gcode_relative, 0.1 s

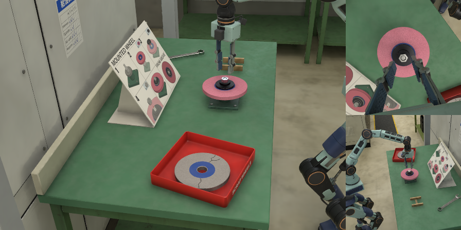R 556 -200 163, 0 0 -100, -62 78 -1, 42. Base. Camera 981 1288 935, -12 -83 -54, -98 17 -5

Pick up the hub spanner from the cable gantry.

M100 (base) 0.6 -2.8 -0.2
